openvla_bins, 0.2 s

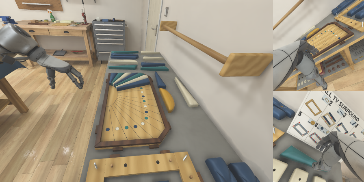R 205 613 -183, -5 79 61, 100 3 4, 50, tips 13 18 134, 25 84 136, 7 84 136, -12 84 131. L -327 -21 532, -5 79 61, -98 7 -17, 104, tips 9 10 133, 25 -112 135, 6 -113 135, -11 -113 131. Base. Camera 1296, 5 -79 -61

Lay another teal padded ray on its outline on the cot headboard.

128 128 128 128 128 128 122 128 128 128 128 128 128 128 128 128 128 128 128 128 128 128 128 128 128 255 128 128 128 128 128 128 128 128 128 128 128 128 128 128 128
